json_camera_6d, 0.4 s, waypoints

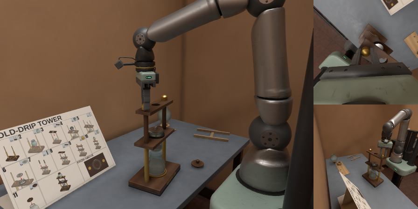R -39 2 796, 0 96 27, -25 -26 93, 26. Base. Camera 550, 0 -96 -27
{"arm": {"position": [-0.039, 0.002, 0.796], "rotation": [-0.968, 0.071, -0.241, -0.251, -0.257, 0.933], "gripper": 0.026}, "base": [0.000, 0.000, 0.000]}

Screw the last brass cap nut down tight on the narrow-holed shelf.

{"arm": {"position": [-0.039, 0.002, 0.796], "rotation": [-0.966, 0.073, -0.249, -0.259, -0.256, 0.931], "gripper": 0.038}, "base": [0.000, 0.000, 0.000]}
